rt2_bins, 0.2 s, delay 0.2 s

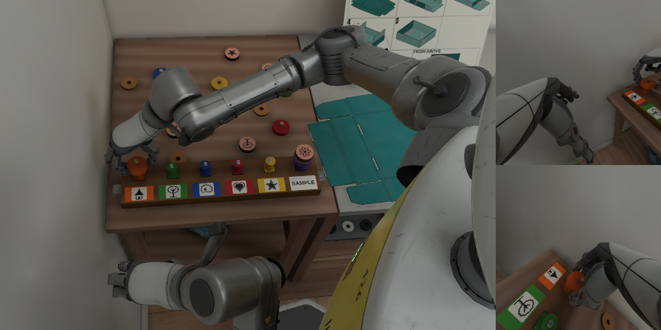R 605 -151 847, -1 0 -100, 70 71 -1, 38, tips 14 24 133, 26 78 135, 6 79 135, -11 43 68. L 409 46 926, 19 -29 -94, -86 -51 -2, 104, tips 9 10 133, 25 -112 135, 6 -113 135, -11 -113 131. Base. Camera 202 209 1718, 19 -48 -86, -88 -47 7

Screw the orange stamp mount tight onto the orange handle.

0 128 128 128 128 128 47 199 128 129 128 128 128 128 128 128 128 128 129 126 128 128 128 128 128 128 0 128 128 128 128 128 128 128 128 128 128 128 128 128 128 128
